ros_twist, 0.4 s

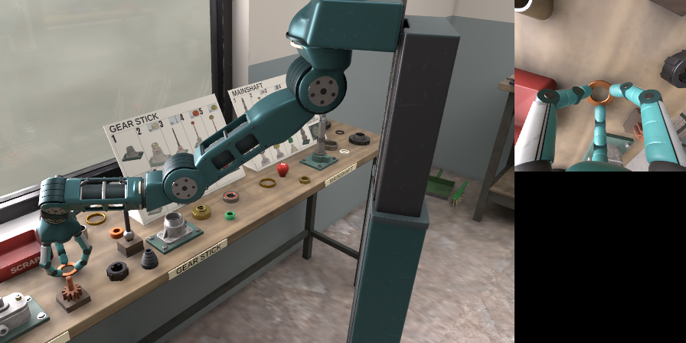R 630 171 21, 0 0 -100, -76 65 0, 33, tips 0 -24 150, 22 13 151, -22 13 151. Base. Camera -14 905 739, 20 -86 -46, -97 -24 2

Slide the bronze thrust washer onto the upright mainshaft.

twist: {linear: {x: 0.001, y: -0.002, z: 0.043}, angular: {x: 0.00, y: 0.00, z: 0.00}}
gripper: {position: 0.019}
thumb: {thumb_x: 0.000, thumb_y: 0.000, thumb_z: 0.000}
index: {index_x: 0.000, index_y: 0.000, index_z: 0.000}
middle: {middle_x: 0.000, middle_y: 0.000, middle_z: 0.000}
cmd_vel: {linear: {x: 0.000, y: 0.000}, angular: {z: 0.000}}
